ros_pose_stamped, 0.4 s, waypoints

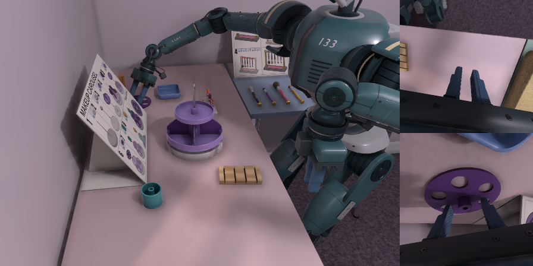R 526 -550 773, 52 22 -83, -40 92 0, 52. L 339 331 980, 1 0 -100, 37 93 0, 17. Base. Camera 737 713 1441, -31 -77 -56, -93 37 0
right_pose: {position: {x: 0.5264, y: -0.5503, z: 0.7731}, orientation: {x: -0.194, y: 0.936, z: 0.059, w: 0.289}}
right_gripper: {position: 0.0518}
left_pose: {position: {x: 0.3391, y: 0.3312, z: 0.9798}, orientation: {x: 0.188, y: 0.982, z: 0.000, w: 0.004}}
left_gripper: {position: 0.0172}
base: {forward: 0.0000, left: 0.0000, turn_left: 0.000}

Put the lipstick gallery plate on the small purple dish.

right_pose: {position: {x: 0.5264, y: -0.5503, z: 0.7731}, orientation: {x: -0.194, y: 0.937, z: 0.058, w: 0.285}}
right_gripper: {position: 0.0075}
